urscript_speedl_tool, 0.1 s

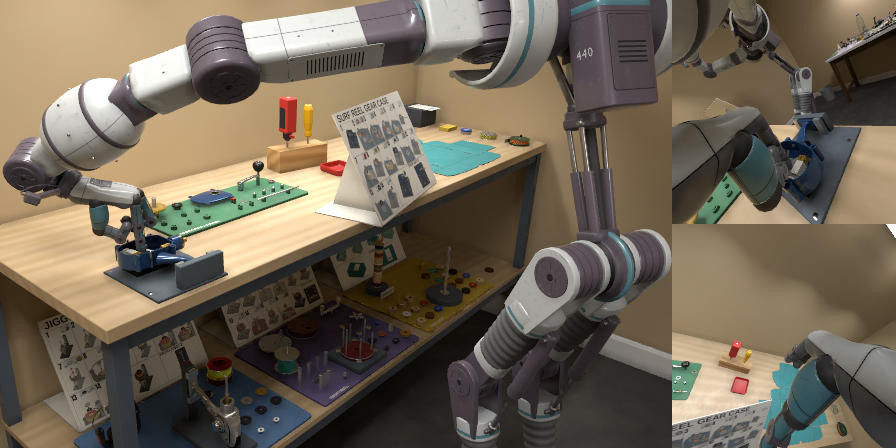R 165 17 1769, 0 100 0, -44 0 90, 119, tips 21 -14 152, 30 130 154, 6 130 155. L -387 527 1188, 34 94 8, -91 35 -21, 0, tips 29 -54 100, 26 -59 153, 8 -54 93. Base. Camera 584, 1 37 93, 100 -3 0

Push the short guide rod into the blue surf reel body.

speedl(in_tool([0.000, 0.000, 0.000, 0.00, 0.00, 0.00]), a=5) # right
rq_move(0) # right
set_thumb([0.000, 0.000, 0.000]) # right
set_index([0.000, 0.000, 0.000]) # right
set_middle([0.000, 0.000, 0.000]) # right
speedl(in_tool([0.000, 0.000, 0.000, 0.00, 0.00, 0.00]), a=5) # left
rq_move(255) # left
set_thumb([0.000, 0.000, 0.000]) # left
set_index([0.000, 0.000, 0.000]) # left
set_middle([0.000, 0.000, 0.000]) # left
set_base([0.000, 0.000, 0.00])
